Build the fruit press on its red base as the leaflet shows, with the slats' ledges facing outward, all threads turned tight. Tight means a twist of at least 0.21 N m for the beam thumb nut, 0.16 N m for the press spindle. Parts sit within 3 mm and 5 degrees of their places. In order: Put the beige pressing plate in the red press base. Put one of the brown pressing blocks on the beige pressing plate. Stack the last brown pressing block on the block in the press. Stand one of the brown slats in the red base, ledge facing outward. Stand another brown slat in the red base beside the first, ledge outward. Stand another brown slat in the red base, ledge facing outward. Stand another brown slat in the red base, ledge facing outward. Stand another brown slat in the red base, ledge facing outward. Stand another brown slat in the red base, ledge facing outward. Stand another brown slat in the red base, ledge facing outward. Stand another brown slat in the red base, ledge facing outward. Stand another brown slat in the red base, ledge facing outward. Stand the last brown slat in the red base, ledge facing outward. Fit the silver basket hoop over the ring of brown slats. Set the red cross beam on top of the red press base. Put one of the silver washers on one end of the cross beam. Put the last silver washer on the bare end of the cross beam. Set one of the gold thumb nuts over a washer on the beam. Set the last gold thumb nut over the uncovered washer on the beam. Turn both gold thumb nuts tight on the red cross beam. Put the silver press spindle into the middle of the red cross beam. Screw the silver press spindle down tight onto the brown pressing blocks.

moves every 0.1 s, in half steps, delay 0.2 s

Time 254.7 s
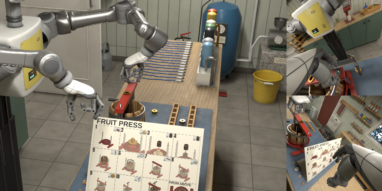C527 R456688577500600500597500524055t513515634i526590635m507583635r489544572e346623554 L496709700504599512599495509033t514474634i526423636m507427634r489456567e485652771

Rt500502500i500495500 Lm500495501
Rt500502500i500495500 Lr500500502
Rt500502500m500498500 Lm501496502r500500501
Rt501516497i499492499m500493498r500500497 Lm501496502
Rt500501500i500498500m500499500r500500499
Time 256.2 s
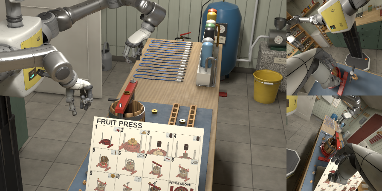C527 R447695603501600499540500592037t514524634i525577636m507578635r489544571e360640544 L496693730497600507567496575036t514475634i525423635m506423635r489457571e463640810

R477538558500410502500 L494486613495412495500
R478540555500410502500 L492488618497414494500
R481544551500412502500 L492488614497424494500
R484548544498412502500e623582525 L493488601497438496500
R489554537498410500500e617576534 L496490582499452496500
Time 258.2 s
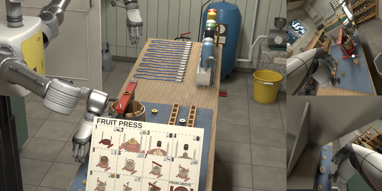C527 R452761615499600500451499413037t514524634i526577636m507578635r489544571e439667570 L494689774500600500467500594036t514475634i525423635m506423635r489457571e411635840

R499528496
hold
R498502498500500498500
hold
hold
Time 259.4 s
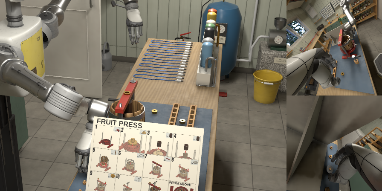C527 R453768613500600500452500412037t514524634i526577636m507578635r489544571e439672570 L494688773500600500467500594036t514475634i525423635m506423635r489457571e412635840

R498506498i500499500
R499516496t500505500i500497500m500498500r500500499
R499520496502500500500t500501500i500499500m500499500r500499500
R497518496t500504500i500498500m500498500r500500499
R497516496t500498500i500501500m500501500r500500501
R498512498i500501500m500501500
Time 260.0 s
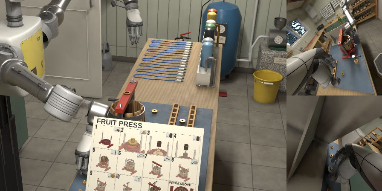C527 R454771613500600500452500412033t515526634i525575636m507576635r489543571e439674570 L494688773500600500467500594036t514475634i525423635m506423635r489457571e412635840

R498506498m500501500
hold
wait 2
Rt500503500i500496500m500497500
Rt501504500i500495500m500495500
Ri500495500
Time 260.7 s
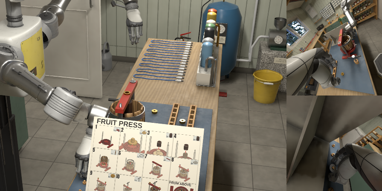C527 R453774613500600500452500412036t514525634i526576636m507577635r489543572e439675570 L494688773500600500467500594036t514475634i525423635m506423635r489457571e412635840

Rt501503500i500495500m500495500
Rt500503500m500495500
hold
Rt500503500
Rt500505499i500496499m500497499r500500499
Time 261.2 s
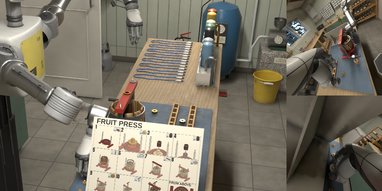C527 R454774613500600500452500412023t515530634i526569636m507570635r489543572e439675570 L494688773500600500467500594036t514475634i525423635m506423635r489457571e412635840

Rt502520494i499489497m500490496r500500497
Rt503531488i498483494m499484493
R496488501t503528489i498486495m499486493r500500497
R494468501t502525491i497488496m499486494r500500497
R489444506500506500500t501521493i497489496m500488495r500500497
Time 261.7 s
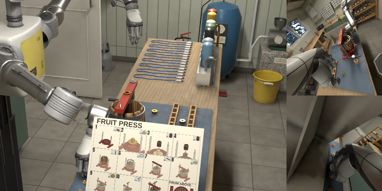C527 R453773613500600500452500412018t516533633i527566635m506568635r489543569e439675570 L494688773500600500467500594036t514475634i525423635m506423635r489457571e412635840

R480424514500514500500t501518495i497490497m500491497r500500497 L496498499
R478406523500526500500t501514496i498491497m501492497r500501497
R477396527500538500500t500511497i498493498m501494498r500501497
R486390531500546502500t500508498i499495499m501496499r500501497
R498386533500552502500t500506499i499496499r500501497e498420509
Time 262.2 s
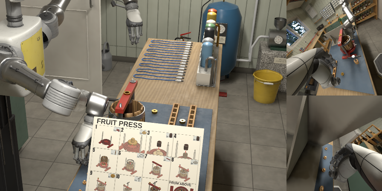C527 R450755617501600500441501420018t516532634i526566635m506567635r489544565e438662568 L494688773500600500467500594036t514475634i525423635m506423635r489457571e412635840

R512388532500556502500t500506499m500496499e496420511
R527390532500558502500t500505499i499497499m500497499r500501499e494426511
R541396533502556502500t500505499i499498499e500438518
R556402534502554502500t500504499m500498499r500500502e505448524
R566410534502552502500t500503499r500499503e514460532
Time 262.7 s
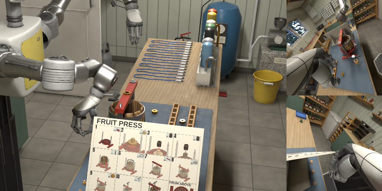C527 R453726625501600500410501456020t515531634i526566635m507568635r489545561e436642571 L494688773500600500467500594036t514475634i525423635m506423635r489457571e412635840

R576420536500548502500t500504499e524472538
R581434539500536500500t500508498i499497499m500496498r500500501e534482546
R579450540500522500500t501512497i499495499m500495498r500501499e539490554
R573468539502512500500t501513497m500494498r500501498e542498557
R560488535t501514496i499494498r500501497e541508553
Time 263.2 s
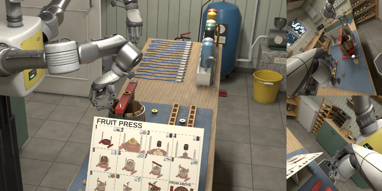C527 R472706635500600500400500494020t515530634i526566635m507568635r489545564e442634581 L494689773500600500467500594036t514475634i525423635m506423635r489457571e412635840

R541506525t500513497i499494498e532514541
R521518512t500511497
R507518503t500510498i499495499
R500508498500500498500t500510498m500494498
Rt500509498i499496499m500495498
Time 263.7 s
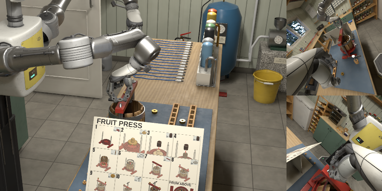C527 R484706642499600501400499498019t515532634i526566635m507568635r489546561e449637589 L494689773500600500467500594036t514475634i525423635m506423635r489457571e412635840

Rt500508498m500496499
Rt500505499i499498499m500497499
R498502498t499503499i499499499m500498499r500500502
R497506496502500502500t499502499r500499503
R497508496t499502499i500499500m500498499r500499504
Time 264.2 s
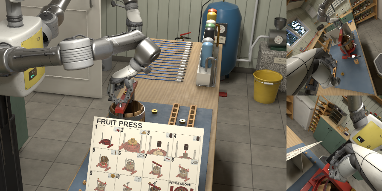C527 R484706642500600500400500498020t515531634i526567635m507568636r489546561e449637589 L494689773500600500467500594036t514475634i525423635m506423635r489457571e412635840

R497504496t500507499i500497500m500497499r500499503
R498504498t500512497i499495499m500495498r500500501
R496506499t501517495i499492498m500492497r500500498
R496508499t500514496i499494498m500493497
R496508499t500511497m500494498r500501497
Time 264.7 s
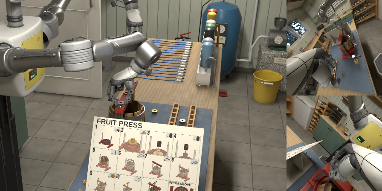C527 R484708642499600501400499498020t515531634i526567636m507568635r489545565e449638589 L494689773500600500467500594036t514475634i525423635m506423635r489457571e412635840

R498506498t500509498i499495498m500495498
Rt500508498r500501498
Rt500508498i499496499
Rt500508498
Rt500509498
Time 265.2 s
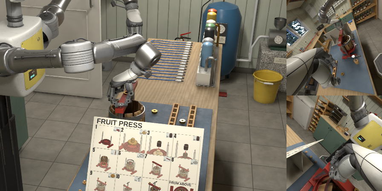C527 R484710642499600501400499498020t515531634i526566635m507568635r489546561e449639589 L494689773500600500467500594036t514475634i525423635m506423635r489457571e412635840

Rt500509498
Rt500506498i499497499m500497499 Lt500502500i500498500m500498500
Rt500502500i500499500m500499500 Lt500503500i500497500m500497500
Rt500499500i500501500m500501500
hold
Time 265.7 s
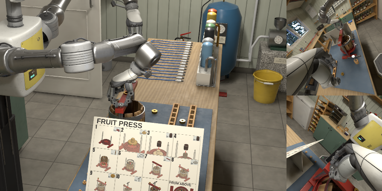C527 R484710642499600501400499498020t515531634i526566635m507568635r489546561e449639589 L494689773500600500467500594037t514476634i525422635m506423635r489457571e412635840

Rt500499500i500501500m500501500
Ri500501500m500501500
Rt500497500i500504500m500503500
Rt499494500i500510500m500507500r500499503
Ri499511500r500498506
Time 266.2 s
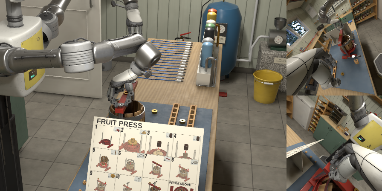C527 R484710642499600501400499498024t515529634i526568636m507570636r489546561e449639589 L494689773500600500467500594042t514478634i525420635m506420635r489457571e412635840

Rt500497500i499506500r500497507
Rt500501500r500498507
Rt500501500i500498500
R495496497r500500503 L497500496
R495478497500502500500 L504516491500498500500
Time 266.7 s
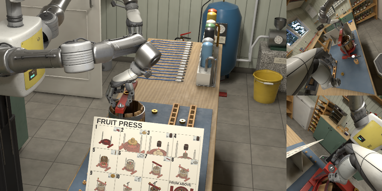C527 R484710642499600501400499498037t514525634i525578636m507577636r489543569e449639589 L494689773500600500467500594042t514478634i525420635m506420635r489457571e412635840

R494456491500508500500 L515536481500494500500
R483442465500526500500e468466470 L525560473500490500500
R469440435500546500500e441460438 L530580466500488500500
R458448408500564500500e416466413 L535594459500484500500
R451460395500576500500e397476402 L536600456500480498500
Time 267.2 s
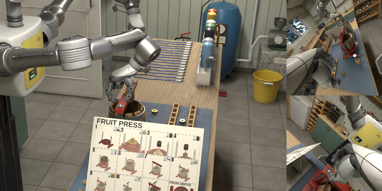C527 R482701638500600501401500511036t514525634i525576636m507577636r489543571e442633581 L499698769500600500462500593042t514478634i525420635m506420635r489457571e419638838

R450470392500584502500e384482405 L538604456500478498500
R451476395500586502500e377490414 L539604458500478498500
R453482397500586500500e371496423 L539606462500478498500e571546476
R453484397500584500500e367502434 L539606462501478496500
R453486395500582500500e367506446 L539604462501480496500
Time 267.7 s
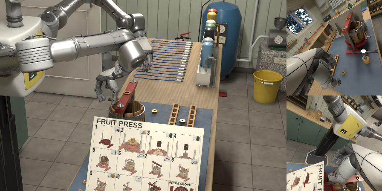C527 R471692611500600501433500574036t514525634i525576636m507577636r489543571e410628557 L509725759498600500446499584042t514478634i525420635m506420635r489457571e436647834

R453488397500578502500e374510459 L537604460500482498500
R459490406500566502500 L536600464500484498500
R466492419498550500500 L533594469499486496500
R474494438498536500500 L526580477
R481494455498524500500 L519568484
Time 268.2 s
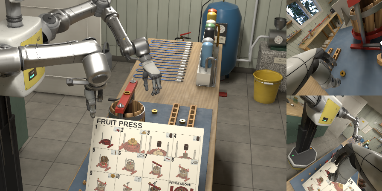C527 R460689585500600501495499600036t514525634i525576636m507577636r489543571e378631547 L519752749499600500433499574042t514478634i525420635m506420635r489457571e451666827

R487494476500512500500 L511550492
L504534497
L500516500
hold
hold
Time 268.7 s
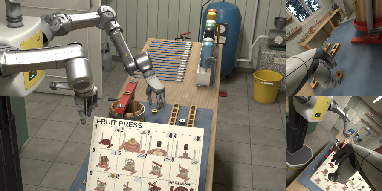C527 R456688576500600501510499599036t514525634i525576636m507577636r489543571e371632546 L523767745500600500432500573042t514478634i525420635m506420635r489457571e454677824

hold
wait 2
R498498502 L498498502
R499498504 L499498504
hold
hold
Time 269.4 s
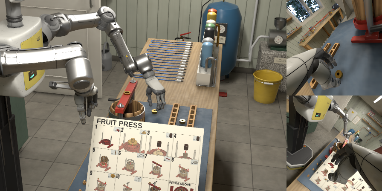C527 R456688577500600500510500599036t514525634i525576636m507577636r489543571e371632546 L523767746500600500432500573042t514478634i525420635m506420635r489457571e454677824

hold
L498508500t500498500m500501500
L498518500t501494499i500502500m500503499r500500499
L498524500500500502500t500499500i500501500m500501500r500500501
L498524502r500500501
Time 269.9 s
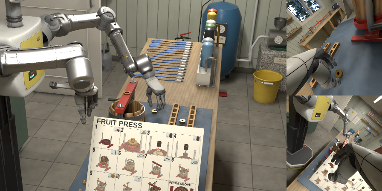C527 R457688577500600500510500599036t514525634i525576636m507577636r489543571e371632546 L524769746500600500432500573039t514476634i525421635m506421635r489457571e454678823

L498520502
L498514500
Lr500500499
L498500500
hold
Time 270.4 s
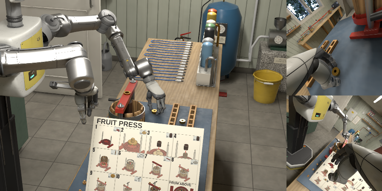C527 R457688577500600500510500599036t514525634i525576636m507577636r489543571e371632546 L524773746499600500432499573039t514477634i525422635m506422635r489457572e455681822

hold
Lt501497500i500502500m500504500
Lt501493500i500506500m500507500
Lt502490500i500509500
Lt501496500i500509500m500505500
Lt501496500i500504500m500505500
Lt500494498m500503498
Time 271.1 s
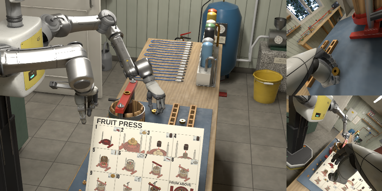C527 R457688577500600500510500599036t514525634i525576636m507577636r489543571e371632546 L524773746499600500432500573025t515469634i525429635m506429635r489457571e455681822

Lt502477492i499508497m500509495r500500498
Lt504464485i498516494m500515493r500500497
L498488498t503473490i498514495m500512495r500500497
L497466493500506500500t502475491i498515495m499512496r500500497
L495442476500514500500t502475491r500500497
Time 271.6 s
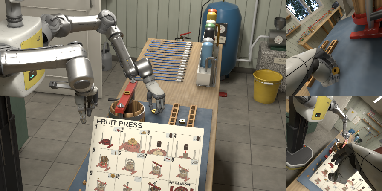C527 R457688577500600500510500599036t514525634i525576636m507577636r489543571e371632546 L524773746499600500432499573019t516466633i526429635m507431634r489457568e455681822

L493426454500524500500t502474490r500500497
L491416434500534500500t502476491i497514496m500511496r500499497
L489412421500544500500t502474490r500499497
L485412411500550500500t502473489i497515495m500512495r500499497
L482414410500554500500t502473490i498516495r500499497
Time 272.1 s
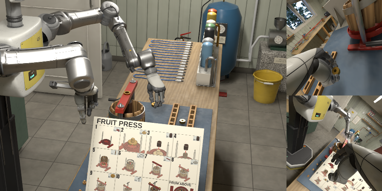C527 R457688577500600500510500599036t514525634i525576636m507577636r489543571e371632546 L522755733500600500452500588020t516466633i525429635m506432635r489456564e462665817

L480416406500556502500t502474490i498515495
L478418407500558502500t502475491m500511495r500499498
L475418403500562502500t502476491r500498499e547488428
L473420405500564502500t501477492i498514496m500510496
L469422402500564502500t501478492i498513496
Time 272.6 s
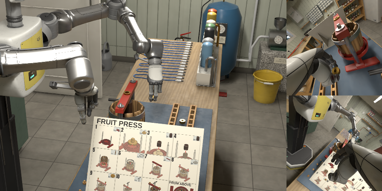C527 R457688577500600500510500599036t514525634i525576636m507577636r489543571e371632546 L518734709500600501501499600020t516466633i525429635m507432635r489454560e472655802

L467426403500564500500t501478492
L463428403498564500500t501478492m499509496e544498394
L459430404498564502500t501479493e539490384
L455436405500562502500t501478492e533492377
L451440404500558500500t501478492e526492373
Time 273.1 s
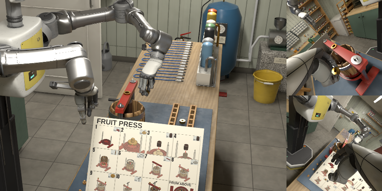C527 R457688577500600500510500599036t514525634i525576636m507577636r489543571e371632546 L509715683500600500556500583020t516466633i525429635m506432635r489453560e483653777

L446444402500556500500t501477492e516488371
L443450405500554500500t501476491i498514495m500510496e507488368
L439460408500548500500t501476491i498515495e499492372
L438474412500542500500t501476491e491496382
L442486424500534500500t501475491m500511496e488500394
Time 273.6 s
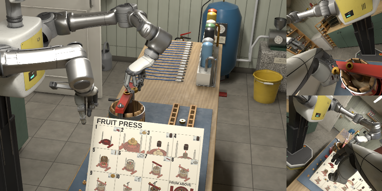C527 R457689576500600500510500599036t514525634i525576636m507577636r489543571e371632546 L496701657500600500589500545020t516466633i525429635m506432634r489453560e487650745

L451500438500526500500t501475490e486506415
L466512460500518500500t501475490
L482522479500512498500t501475491
L491520494498506498500t501476491
Lt500483495i499511497m500507497
